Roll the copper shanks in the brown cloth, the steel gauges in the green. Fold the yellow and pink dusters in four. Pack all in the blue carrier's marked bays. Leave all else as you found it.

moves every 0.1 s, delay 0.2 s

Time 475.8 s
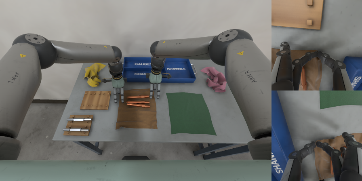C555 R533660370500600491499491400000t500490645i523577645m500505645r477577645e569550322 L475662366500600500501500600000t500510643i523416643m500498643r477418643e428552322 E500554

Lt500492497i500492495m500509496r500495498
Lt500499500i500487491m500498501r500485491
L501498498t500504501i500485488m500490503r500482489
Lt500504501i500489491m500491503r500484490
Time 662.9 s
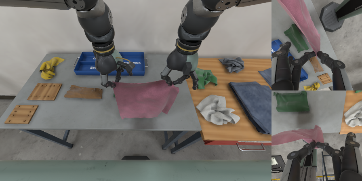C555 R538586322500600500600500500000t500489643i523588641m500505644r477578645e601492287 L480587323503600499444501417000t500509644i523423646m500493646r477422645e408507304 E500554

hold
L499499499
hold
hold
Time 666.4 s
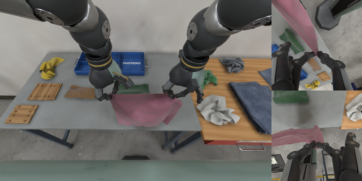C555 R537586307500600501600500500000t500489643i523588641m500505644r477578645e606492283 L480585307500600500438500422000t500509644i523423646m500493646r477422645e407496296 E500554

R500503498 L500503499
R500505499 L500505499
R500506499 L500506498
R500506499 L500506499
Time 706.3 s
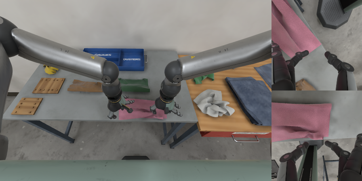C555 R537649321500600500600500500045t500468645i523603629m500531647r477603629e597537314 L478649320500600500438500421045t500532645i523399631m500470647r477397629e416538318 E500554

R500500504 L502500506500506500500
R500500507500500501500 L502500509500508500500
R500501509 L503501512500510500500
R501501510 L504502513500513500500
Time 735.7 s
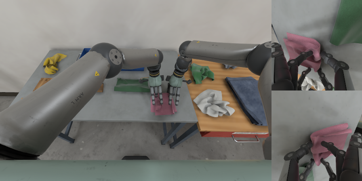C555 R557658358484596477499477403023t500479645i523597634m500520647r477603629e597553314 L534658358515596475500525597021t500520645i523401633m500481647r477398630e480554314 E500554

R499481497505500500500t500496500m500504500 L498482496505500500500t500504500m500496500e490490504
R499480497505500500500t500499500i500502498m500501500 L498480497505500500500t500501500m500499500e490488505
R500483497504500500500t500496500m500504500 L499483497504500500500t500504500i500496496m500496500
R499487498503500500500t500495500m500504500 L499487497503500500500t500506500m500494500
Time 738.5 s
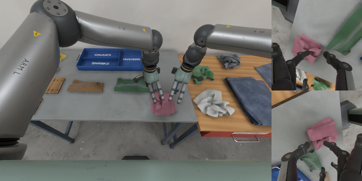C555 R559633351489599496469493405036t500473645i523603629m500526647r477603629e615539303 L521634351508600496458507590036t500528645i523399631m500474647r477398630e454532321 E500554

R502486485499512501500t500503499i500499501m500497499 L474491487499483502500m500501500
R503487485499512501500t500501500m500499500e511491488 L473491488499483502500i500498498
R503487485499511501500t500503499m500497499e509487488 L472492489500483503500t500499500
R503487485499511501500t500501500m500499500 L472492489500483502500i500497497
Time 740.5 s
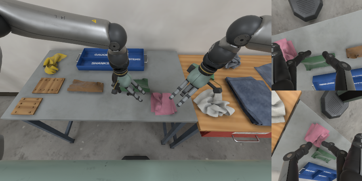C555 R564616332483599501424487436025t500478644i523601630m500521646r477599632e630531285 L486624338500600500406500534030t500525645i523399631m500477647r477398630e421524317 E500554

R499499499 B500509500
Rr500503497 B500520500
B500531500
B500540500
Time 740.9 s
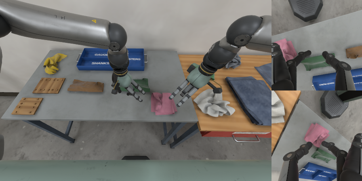C555 R563616332483598501424487436025t500478645i523601631m500521646r477601631e629531285 L486624338500600500406500535030t500525645i523399631m500477647r477398630e419524317 E500554

B501549500
B500556500
B500561499
B500564499
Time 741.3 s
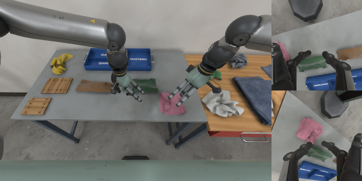C555 R563616332483599501424487436025t500478645i523601631m500521646r477603629e629531285 L485624338500600500406500534030t500525645i523399631m500477647r477398630e419524317 E500554

B501565500
B500567500
B500566500
B500563500
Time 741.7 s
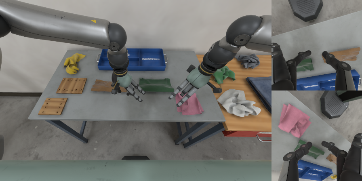C555 R563616332483599501424487436025t500478645i523601631m500521646r477603629e630531285 L486624338500600500406500535030t500525645i523399631m500477647r477398630e420524317 E500554

B500559500
B500553500
B500544500
B501535500
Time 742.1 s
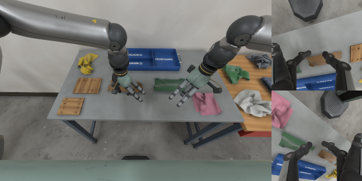C555 R564616332483599500424487436025t500478645i523601631m500521646r477603629e631531285 L486624337501600500406501535030t500525645i523399631m500477647r477398630e421524317 E500554

B501525500
B500516499
hold
L502499498
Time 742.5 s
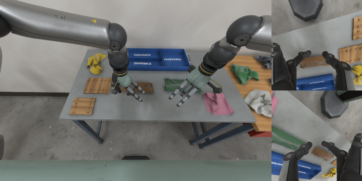C555 R564616332483599501424488436025t500478645i523601631m500521646r477603629e631531285 L487624338501600500406501535030t500525645i523399631m500477647r477398630e422524317 E500554

hold
hold
hold
hold
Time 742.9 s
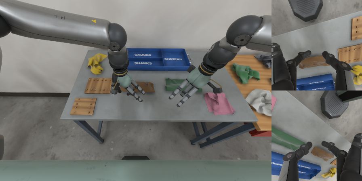C555 R564616332483599501424487436025t500478645i523601631m500521646r477603629e630531285 L486624338500600500406500535030t500525645i523399631m500477647r477398630e420524317 E500554

hold
hold
hold
L497500502501498500500
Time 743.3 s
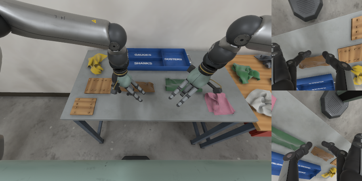C555 R564616332483599500424487436025t500478645i523601631m500521646r477603629e630531285 L486624338500600500406500534030t500525645i523399631m500477647r477398630e421524317 E500554

L493500506501496500500
L488501511501493500500
L485501516502490501500m500501500
L481502521503488501500
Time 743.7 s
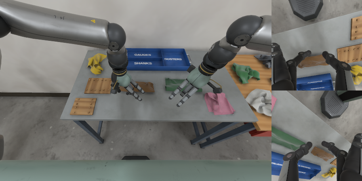C555 R564616332483599501424487436025t500478645i523601631m500521646r477603629e630531285 L485624339500600501405500532030t500525645i523399631m500477647r477398630e420525317 E500554

L478502525504486501500
L476503527505484501500
L475503529505482501500
L474504531505481501500
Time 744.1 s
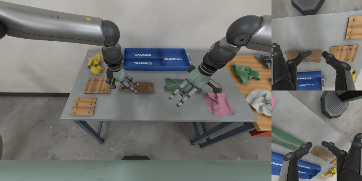C555 R564616332483599501424487436025t500478645i523601631m500521646r477603629e630531285 L477625348499600504401498514030t500525645i523399631m500478647r477398630e416526316 E500554

L474504530505482501500t500499500e499504501
L474504530505482501500
L477504528505483501500
L479505526504484501500
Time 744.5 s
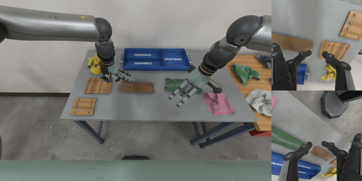C555 R564616332483599501424487436025t500478645i523601631m500521646r477603629e630531285 L466627362495599510401496486029t500525645i523399631m500478647r477398630e414529316 E500554

L480506525505485500500t500499500m500501500
L479509526506484499500
L478513527507483499500
L478515527507483499500
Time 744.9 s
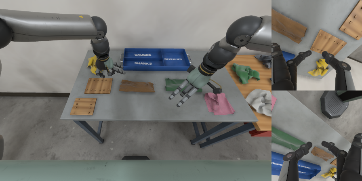C555 R564616332483599501424487436025t500478645i523601631m500521646r477603629e630531285 L457629375491599515408498462028t500524645i523399631m500478647r477398630e414532316 E500554

L479516527507483499500
L480516526507484499500e509514505
L481517525507484499500e512516506
L483515522506486499500
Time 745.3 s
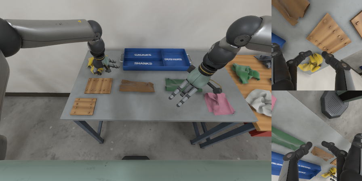C555 R564616332483599501424487436025t500478645i523601631m500521646r477603629e630531284 L448636387488597521421504439027t500523645i523399631m500478647r477398630e414539318 E500554

L485513518505489499500
L490509512504492500500
L493506507503494500500
hold
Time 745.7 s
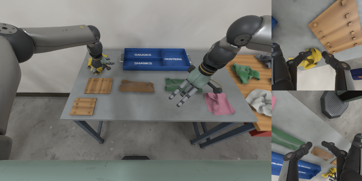C555 R564616332483599501424487436025t500478645i523601631m500521646r477603629e630531284 L440643398485595526436510424027t500523645i523399631m500479647r477398630e418545319 E500554

L499500500
hold
hold
hold
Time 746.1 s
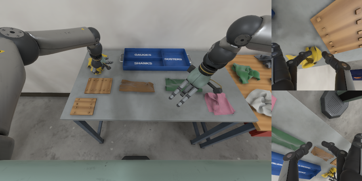C555 R564616332483599501424487436025t500478645i523601631m500521646r477603629e630531284 L438645400483595528440512421027t500523645i523399631m500479647r477398630e419547320 E500554

hold
hold
L500498499
hold
L500499499
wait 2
L495507503
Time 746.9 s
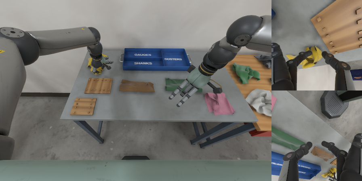C555 R564616332483599501424487436025t500478645i523601631m500521646r477603629e630531284 L439645401483595528440512421027t500523645i523399631m500479647r477398630e419547320 E500554

L490516508
L489519509
L489517508
L493510504
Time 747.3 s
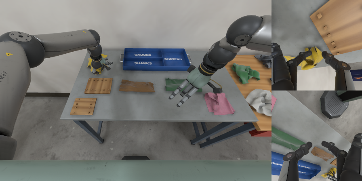C555 R564616332483599501424487436025t500478645i523601631m500521646r477603629e630531285 L436649403483595527440512421027t500523645i523399631m500479647r477398630e421550321 E500554

L498503500
hold
hold
L501501500t500498500i500498498m500502500
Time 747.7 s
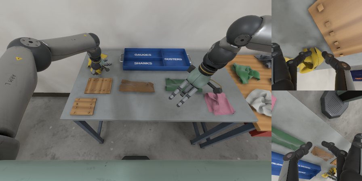C555 R564616332483599501424487436025t500478645i523601631m500521646r477603629e630531284 L434654405483595527440512421027t500523645i523399631m500479647r477398630e424555321 E500554

L502503501t500497499m500504499
L504506501t500492498i500500499m500511497r500502501
L506508502t500497500i500497498m500502500r500500499
L506509502t500500501r500499499
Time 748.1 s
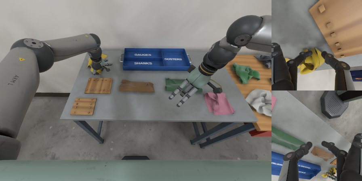C555 R564616332483599501424487436025t500478645i523601631m500521646r477603629e630531284 L435655406483595528440512421023t500522645i523400632m500481646r477398630e425555321 E500554

L504507502t500497499i500498498m500504499r500500501
L500507500t500500501i500498498m500500501r500499499
L498506499t500499500i500499499m500501500
L497503499t500494499i500502502m500507498r500501501
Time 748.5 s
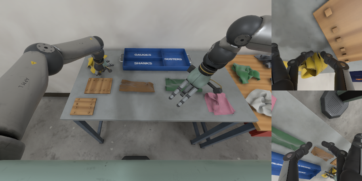C555 R564616332483599501424487436025t500478645i523601631m500521646r477603629e630531284 L437659408483595527440512421015t500518644i523399630m500485645r477397629e430559322 E500554

L497502499t500499500i500499500m500499500r500497497
L496501499t500495498i500501501m500506498r500498498
L495500498t500501501i500499499m500496502r500496496
L493499497
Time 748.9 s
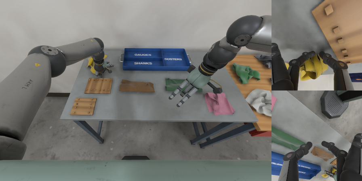C555 R564616332483599501424487436025t500478645i523601631m500521646r477603629e630531284 L436661408483595527440512421010t500516644i523398630m500488645r477400632e432561322 E500554

L492499498t500502501r500496496
L492499498
L493499498
L494499498
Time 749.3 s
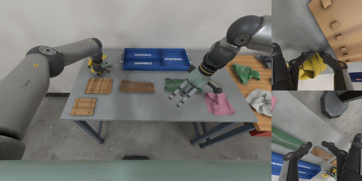C555 R564616332483599501424487436025t500478645i523601631m500521646r477603629e630531284 L434661408483595528440512421013t500516645i523399631m500485647r477401632e430562321 E500554

L496499498
hold
hold
hold
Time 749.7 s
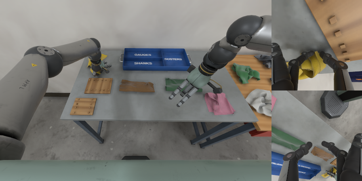C555 R564616332483599501424487436025t500478645i523601631m500521646r477603629e630531284 L432661408483595528440512421014t500517645i523399631m500485647r477402633e429562321 E500554

L498499497
Lr500496496
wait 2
Lt500499499m500503499
Lt500494498i500499499m500509497r500497497
L499499499t500489496i500503502m500517493r500501500
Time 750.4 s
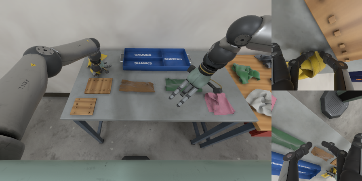C555 R564616332483599501424487436025t500478645i523601631m500521646r477603629e630531284 L432661408483595528440512421014t500517645i523399631m500485647r477402633e428561321 E500554

Lt500486494i500506505m500520490r500503503
L499500499t500488495i500507505m500516492r500504503
Li500505504m500514493r500504503
Li500504502r500504503
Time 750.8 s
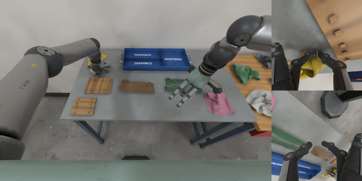C555 R564616332483599501424487436025t500478645i523601631m500521646r477603629e630531284 L431661408483595528440512421000t500511643i523404635m500494643r477405636e429562321 E500554

Lt500489495i500501501m500514494r500504503
hold
hold
Li500499499m500513494
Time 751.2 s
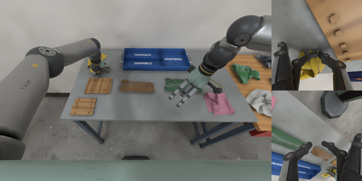C555 R564616332483599501424487436025t500478645i523601631m500521646r477603629e630531284 L431661408483595527440512421000t500510643i523412641m500496642r477410639e429562321 E500554

hold
hold
L499499498t500488495
hold
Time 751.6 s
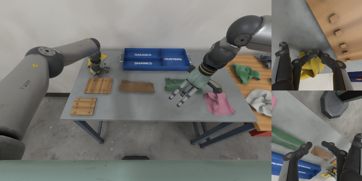C555 R564616332483599501424487436025t500478645i523601631m500521646r477603629e630531284 L431661408483595528440512421000t500511643i523415643m500497643r477411640e429562321 E500554

hold
L500496497m500514493
L502491496
L503487494
L503484492
L504482492
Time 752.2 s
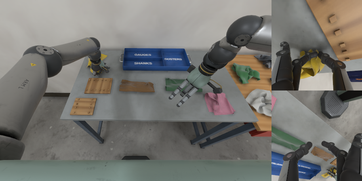C555 R564616332483599500424487436025t500478645i523601631m500521646r477603629e630531284 L432659408483595528440512421000t500510644i523416643m500496643r477411640e428561321 E500554

L504482492e496486501
L503486494e500488502
L502490495e501494501
hold
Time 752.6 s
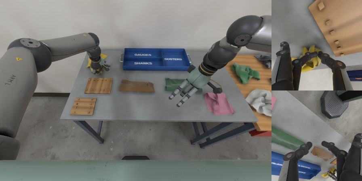C555 R564616332483599501424487436025t500478645i523601631m500521646r477603629e630531284 L434652405483595528440513421000t500510644i523416643m500496643r477411640e423554321 E500554

hold
hold
hold
hold
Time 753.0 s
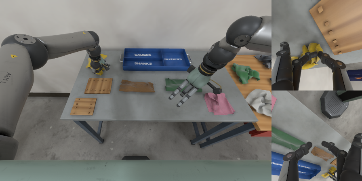C555 R564616332483599501424487436025t500478645i523601631m500521646r477603629e630531284 L435650405483595528440512421000t500510644i523416643m500496643r477411640e422552321 E500554

L499492498
L499484498
L500474499
L499467498
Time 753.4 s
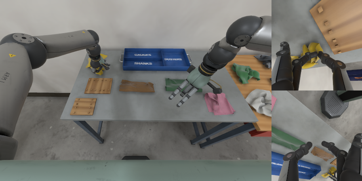C555 R564616332483599500424487436025t500478645i523601631m500521646r477603629e630531284 L434648404483595528440512421000t500510644i523416643m500496643r477411640e422551321 E500554

L499460498
L499458498
L500458498
L499460498e505479499
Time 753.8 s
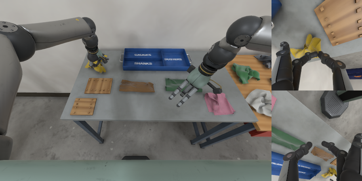C555 R564616332483599501424487436025t500478645i523601631m500521646r477603629e630531284 L435633404483595528440513421000t500510644i523416643m500496643r477411640e419543320 E500554

L500463497e505480498
L501464497501500499500e501482497
L500465496e497482494
L501465495502501498500
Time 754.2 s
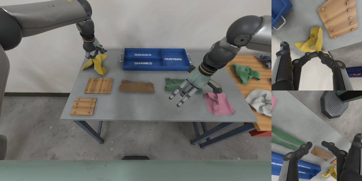C555 R564616332483599500424487436025t500478645i523601631m500521646r477603629e630531284 L435616404483595528440513421000t500510644i523416643m500496643r477411640e418533318 E500554

L502466493503501497500
L501466493503500497500
L502466493503500497500e494482491
L503466492503500497500e495478489
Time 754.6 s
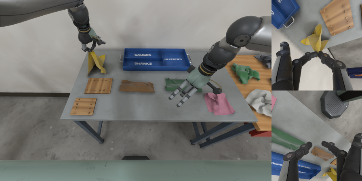C555 R564617332483599500424487436025t500478645i523601631m500521646r477603629e630531284 L436602402487594532439518422000t500510644i523416643m500496643r477411640e413525314 E500554

L504467491503500498500e496480489
L504468491503500498500e496483490
L505468490501501498500e500480489
L506467489500501498500e504479490
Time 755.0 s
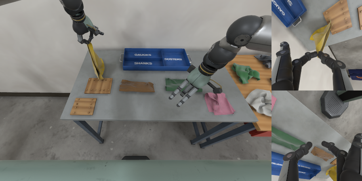C555 R564616332483599500424487436025t500478644i523601631m500521646r477603629e630531284 L437587399491593537440524424000t500510644i523416643m500496643r477411640e409516309 E500554

L508465487500501498500e504481491
L510466485500502498500e505480490
L512466484500502498500e507478488
L513468483499501498500e508480489
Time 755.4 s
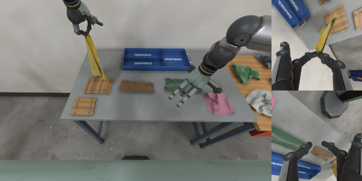C555 R564616332483599500424487436025t500478645i523601631m500521646r477603629e630531284 L441572394494592538440527425000t500510644i523416643m500496643r477411640e409507304 E500554

L514471481499501498500e507480488
L515477480500501498500e504483487
L514484480500501498500e501490491
L515490480499501498500e500493494
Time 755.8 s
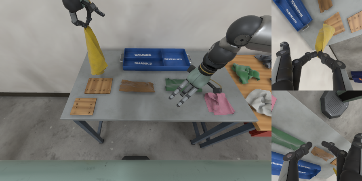C555 R564616332483599501424487436025t500478645i523601631m500521646r477603629e630531285 L447560387497593537439528426000t500510644i523416643m500496643r477411640e410497298 E500554

L518494477497501498500e504489492
L521497473496501498500e506489492
L524497470495501498500e505493495
L527497467494501498500e508491494
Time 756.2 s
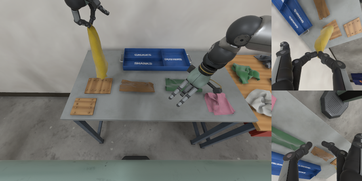C555 R564616332483599501424487436025t500478645i523601631m500521646r477603629e630531285 L455556378500594535438528426000t500510644i523416643m500496643r477411640e410492293 E500554

L528498466494502498500e510488492
L528498465494502497500e509491494
L527498467494501497500
L525498469494501498500
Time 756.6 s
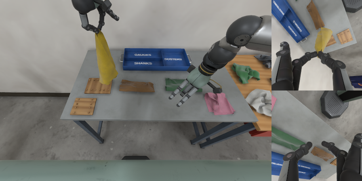C555 R564616332483599500424487436025t500478645i523601631m500521646r477603629e630531285 L467555364504596528438524426000t500510644i523416643m500496643r477411640e413487289 E500554

L521499474495501498500e507496499
L518499477495501498500e508492494
L513499483e507493495
L508499488498500499500
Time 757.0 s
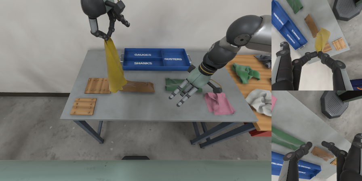C555 R564616332483599500424487436025t500478645i523601631m500521646r477603629e630531285 L477555351507598520437520425000t500510644i523416643m500496643r477411640e415485287 E500554

L503499494
hold
hold
hold
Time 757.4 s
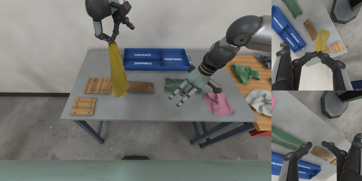C555 R564616332483599501424487436025t500478645i523601631m500521646r477603629e630531285 L481555348508598517437518424000t500510644i523416643m500496643r477411640e417483286 E500554

hold
hold
hold
hold
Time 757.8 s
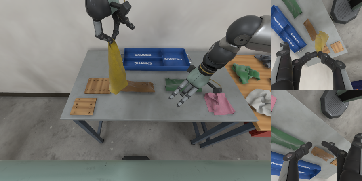C555 R564616332483599500424487436025t500478644i523601631m500521646r477603629e630531285 L481555348508598517437518424000t500510644i523416643m500496643r477411640e417483286 E500554

hold
hold
hold
hold
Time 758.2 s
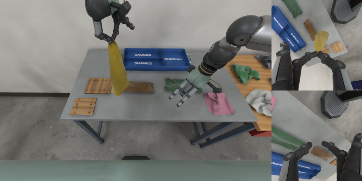C555 R564616332483599501424487436025t500478645i523601631m500521646r477603629e630531285 L481555348508598517437518424000t500510644i523416643m500496643r477411640e417483286 E500554

hold
hold
hold
hold
